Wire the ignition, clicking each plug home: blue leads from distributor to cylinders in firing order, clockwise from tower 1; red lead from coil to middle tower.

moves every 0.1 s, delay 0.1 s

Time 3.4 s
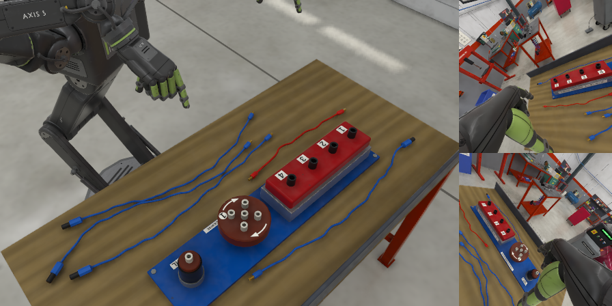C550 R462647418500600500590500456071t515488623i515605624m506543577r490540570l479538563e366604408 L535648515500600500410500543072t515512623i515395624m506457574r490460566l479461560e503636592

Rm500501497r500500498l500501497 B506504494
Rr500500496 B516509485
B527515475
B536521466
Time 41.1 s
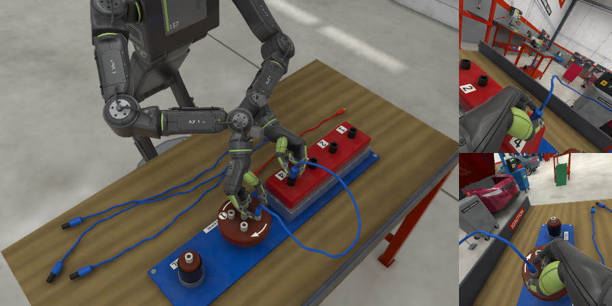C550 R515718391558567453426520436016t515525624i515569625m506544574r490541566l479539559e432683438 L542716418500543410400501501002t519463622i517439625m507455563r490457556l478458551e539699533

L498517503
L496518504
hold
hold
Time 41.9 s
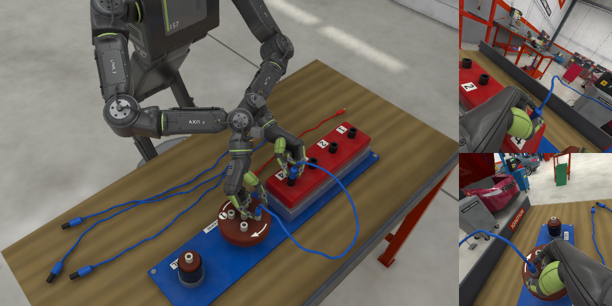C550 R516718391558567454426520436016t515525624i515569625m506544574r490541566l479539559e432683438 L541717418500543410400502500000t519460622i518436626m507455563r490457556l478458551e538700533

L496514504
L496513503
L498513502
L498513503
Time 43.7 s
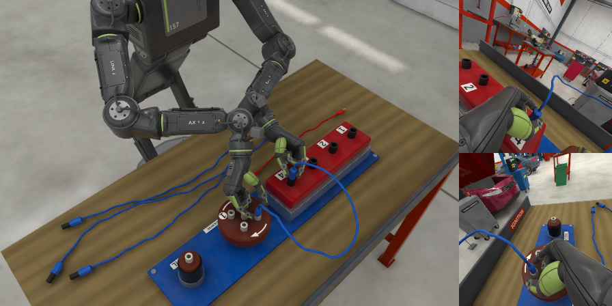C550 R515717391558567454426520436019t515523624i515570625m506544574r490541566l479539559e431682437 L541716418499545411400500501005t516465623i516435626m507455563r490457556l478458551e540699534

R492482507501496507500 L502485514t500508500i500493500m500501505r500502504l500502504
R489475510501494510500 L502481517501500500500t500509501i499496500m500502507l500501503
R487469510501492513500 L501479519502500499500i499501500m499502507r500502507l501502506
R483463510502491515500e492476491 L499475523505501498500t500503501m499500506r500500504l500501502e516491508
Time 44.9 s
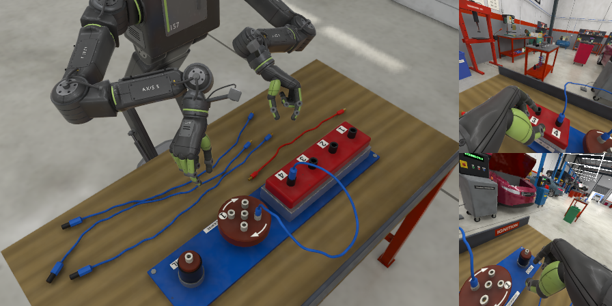C550 R477691396520595476454487412019t515523624i515570625m506544574r490541566l479539559e401661432 L536691453500577436401507509016t515475624i515431626m506457574r490459566l479461559e556685539

R461513498501492513500 L486499531516503497500e512468495
R463514498501492513500 L486503531515503497500e521440497
R458517498502491515500 L487508535517503496500e517432497
R453519499502490516500 L487514538520503496500e508443496
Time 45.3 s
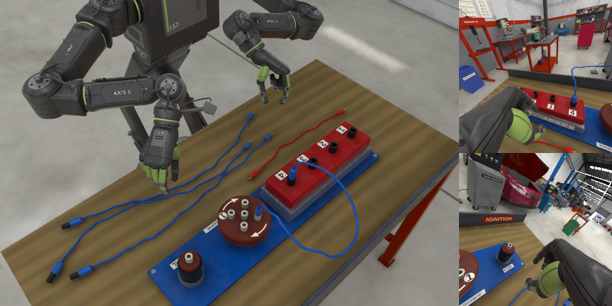C550 R459698394503598479469481407019t515523624i515570625m506544574r490541566l479539559e387660436 L530692467502589455402510515016t515475624i515431626m506457574r490460566l479461559e562665538

R451521501502490516500 L487519537521502496500e501456493
R451522502502490516500 L487523535520502496500e494467490
R452522502502490517500 L489526532520503496500e492473489
R453522503502489517500 L491529530520503497500e489475487
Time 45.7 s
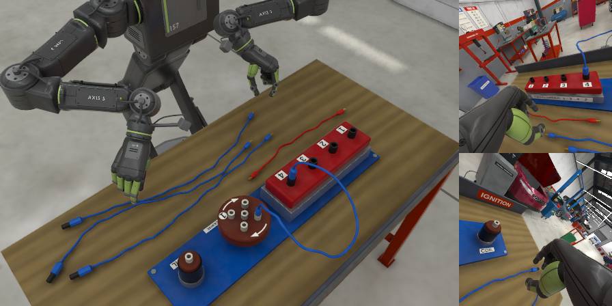C550 R436708394482596481488479403019t515523624i515570625m506544574r490541566l479539559e371658443 L524701483507598482403511523016t515475624i515431626m506457574r490460566l479461559e561650534

R454524505502489516500 L493533528520503497500e485479484
R454523506501490516500 L494533526519503496500e481481481
R456523507501490516500 L495533524519503496500e480494480
R459523508502490516500 L497533520520503496500
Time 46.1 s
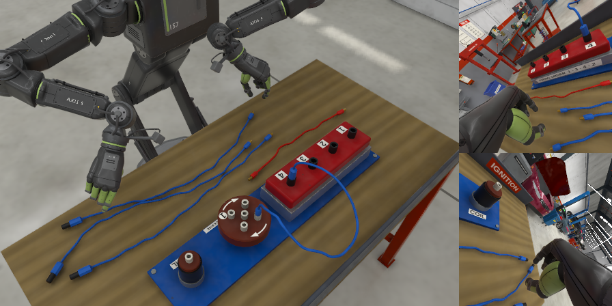C550 R415719396461590479509481402019t515523624i515570625m506544574r490541566l479539559e360656452 L521716495513599511405509530016t515475624i515431626m506457574r490460566l479461559e554643527

R463521509502490516500 L498531516519503496500
R468521510502490517500 L499530514519503496500
R473520511502490517500 L499527511518504496500
R478520510502490516500 L498524509517504496500
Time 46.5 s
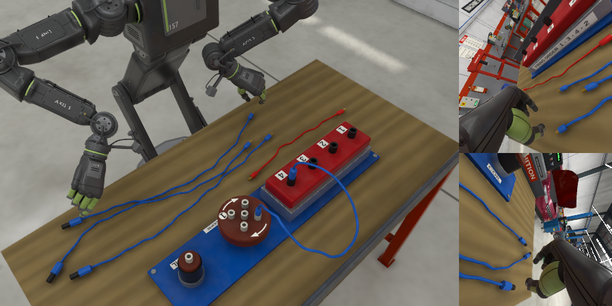C550 R399728399443578475528489405019t515523624i515570625m506544574r490541566l479539559e356654456 L520729503520590538407505536016t515475624i515431626m506457574r490460566l479461559e548652521

R484518509501491514500 L498520506515503497500e487525491
R489517508501492511500 L499517505512502498500e492527496
R494515506501495508500 L500514504509501498500e494522498
R498512504501497506500 L500510503506501498500e495518499
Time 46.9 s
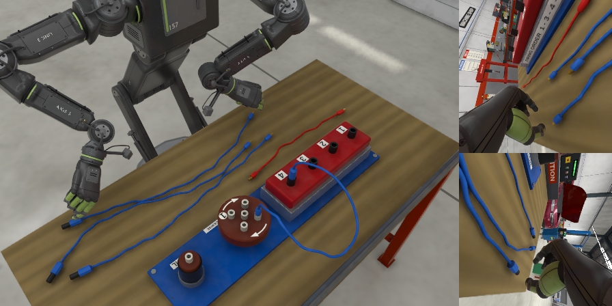C550 R392736402432567468541498409019t515523624i515570625m506544574r490541566l479539559e357656455 L520738506525579555409501541016t515475624i515431626m506457574r490460566l479461559e544662518

R500507502 L500506502e498514501
R500504502 L499504502e499509501
L500501502500500500500
hold
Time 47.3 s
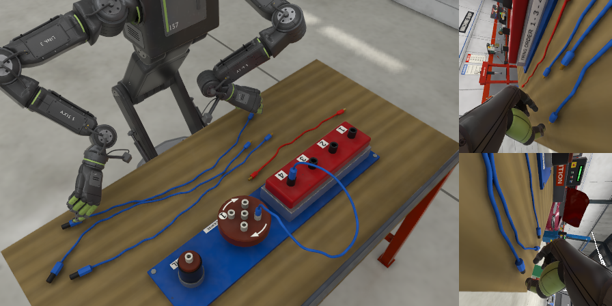C550 R392739402430564468542500409019t515523624i515570625m506544574r490541566l479539559e359657454 L520740506527577558409500541016t515475624i515431626m506457574r490460566l479461559e543666519

hold
L500499501
hold
hold
R500498500
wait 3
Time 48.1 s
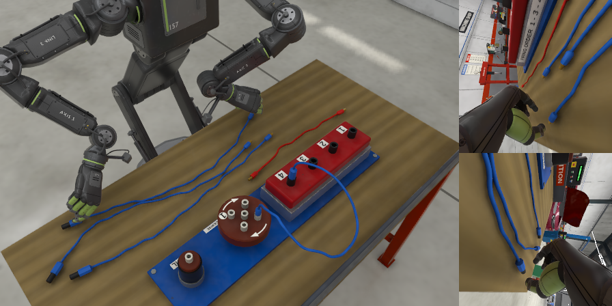C550 R392739402431564468542500409019t515523624i515570625m506544574r490541566l479539559e359657454 L520740506527577559409500541016t515475624i515431626m506457574r490460566l479461559e543666519

R501501500500501500500 L498502502
R501504498499503500500 L497505503
R502510497499505500500 L497511503500501500500
R502515498500506500500 L497516503e497517502
R501515499500505500500 L498517502499502500500e498520504
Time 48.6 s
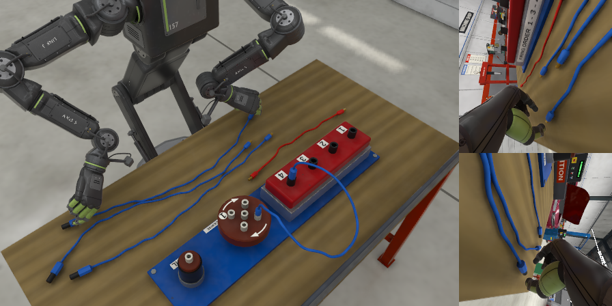C550 R393743401429564471537500407019t515523624i515570625m506544574r490541566l479539559e362661451 L519744507527576559409500542016t515475624i515431626m506457574r490460566l479461559e542670519

R500513500500504500500 L500515502e498517504
R500509501 L500510502500501501500e499511503
R500505502 L500506501e499507502
hold
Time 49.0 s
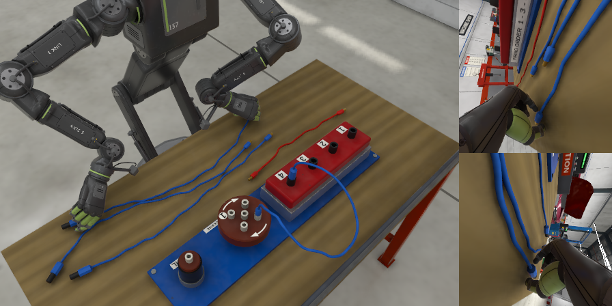C550 R393748400428564475533500406019t515523624i515570625m506544574r490541566l479539559e365664449 L519749507528576558410500544016t515475624i514432625m506457574r490460566l479461559e542675520

hold
Lt501500501i501500500
hold
Rt500506500i500495500 Lt501496501i501505500
R500497500 L500501502t501495500
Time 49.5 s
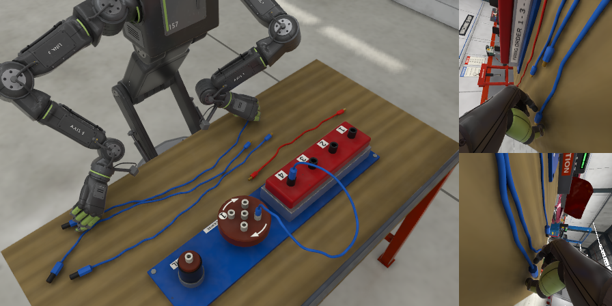C550 R392749401428564475533500406018t515524624i515570625m506544574r490541566l479539559e365664449 L519749507528576558410500543015t514474625i515432625m506457574r490460566l479461559e542676520

R500495501i500495500 L500499502t501494500
Rt500505500i500494500 L500499502t501494500i501507500
Ri500495500 Lt501495500i501507500
Rt500504500i500494500 L499499502t500495500i501507500
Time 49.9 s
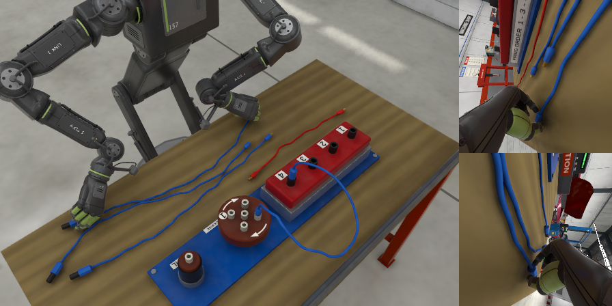C550 R392748401428564475533500406008t515531625i515564626m506544574r490541566l479539559e365663449 L519749507528577558410500544006t515468625i515436626m506457574r490460566l479461559e542675520

R500498501t500501499i500498499 Lt500494499i501508499
Rt501508497i502491497m500500499r500500499l500500499 Lt500498499i501504499
Rt502516495i503484495m500500497r500500497l500500497 Lt501492497i502511496m500499499r500500499
R501498501t503523492i504478492 Lt502484494i503518493m500500497r500500497l500499498
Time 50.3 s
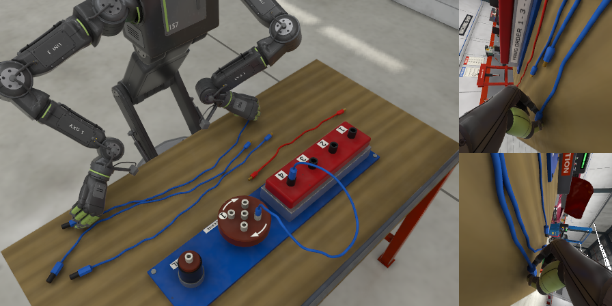C550 R392748400428564475533500406006t515532624i516562625m506544573r490541565l479539558e365663449 L518749507528577558410500544003t515466625i516439626m506457574r490460566l479461559e542675520

R502494502t503529489i504473488m500500497r500500497 L500498502t503474489i505526488l501500497
R505489502t503529488i504472487m500500497r500500497l501501498 L501496502t503476491i504522491m500500497r500500497l501500497e499494497
R511481504t504529487i504471486m500500497l501501498 L502493501499500499500t501485495i502514495m500500497r500500497l501499497
R519474506i503470486m500500497r500500497l501501498 L503490501498499499500m500500497l500500498
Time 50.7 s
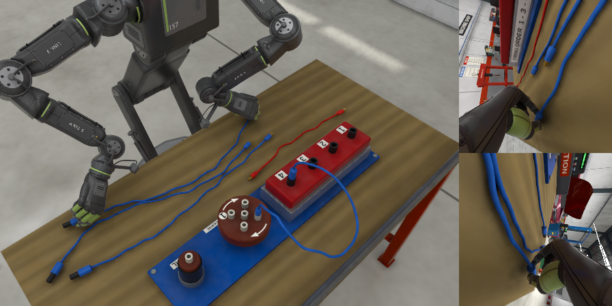C550 R395743401428564475533500406004t514534624i517562626m506544569r490541561l479540555e364662449 L519748507528577558410500544002t515465624i516441625m507456570r491460562l479461556e542673520

R528467508m500500497r500500497l500500498 L507487501497499500500t502485495m500500497r500500497l500500498e506488501
R536463510 L511486501497499500500m500500497r499500497l500500498e507481500
R541463511500501498500m500500497r499501497l500500498 L514485501496498500500e508475500
R543464511500501497500 L517484501495497500500m500500497r500499498l500499498e511477504
